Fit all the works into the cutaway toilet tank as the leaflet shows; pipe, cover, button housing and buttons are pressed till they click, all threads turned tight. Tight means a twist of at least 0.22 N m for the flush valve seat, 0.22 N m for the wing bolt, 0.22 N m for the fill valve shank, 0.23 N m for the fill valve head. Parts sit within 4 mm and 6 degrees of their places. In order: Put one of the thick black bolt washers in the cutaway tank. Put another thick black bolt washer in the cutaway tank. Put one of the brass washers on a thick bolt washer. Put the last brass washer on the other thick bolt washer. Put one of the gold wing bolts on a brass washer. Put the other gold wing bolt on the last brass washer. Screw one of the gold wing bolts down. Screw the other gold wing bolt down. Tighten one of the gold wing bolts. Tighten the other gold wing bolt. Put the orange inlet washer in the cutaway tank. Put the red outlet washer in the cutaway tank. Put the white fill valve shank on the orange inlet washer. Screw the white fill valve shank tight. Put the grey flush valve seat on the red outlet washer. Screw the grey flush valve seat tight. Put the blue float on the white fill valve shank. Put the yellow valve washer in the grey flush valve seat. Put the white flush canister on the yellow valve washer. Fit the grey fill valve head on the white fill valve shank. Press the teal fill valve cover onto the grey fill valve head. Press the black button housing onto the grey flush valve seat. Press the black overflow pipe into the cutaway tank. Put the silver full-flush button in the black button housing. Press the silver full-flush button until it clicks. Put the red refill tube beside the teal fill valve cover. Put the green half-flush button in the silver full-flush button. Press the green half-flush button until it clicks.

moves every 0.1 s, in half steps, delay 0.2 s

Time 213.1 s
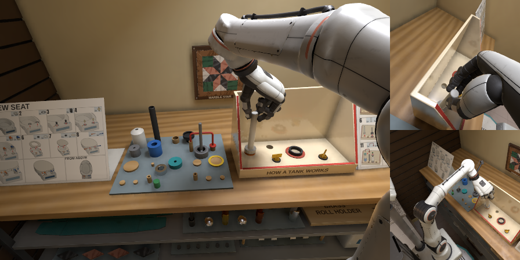C534 R545583399492597522600508499011t521551676i534582678m508587677r486558583l469558576e550523283

Rr499502498
R500502498500500500500
hold
hold
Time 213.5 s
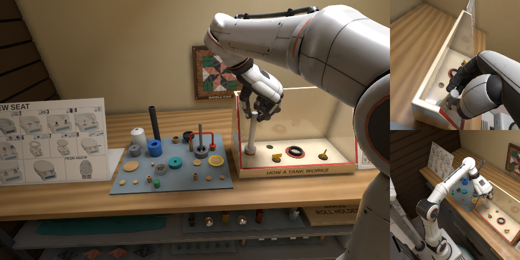C534 R545583399493597522600508496012t521551676i534582678m509587677r486560580l469559572e550523283

hold
hold
R500502498500500500500
hold
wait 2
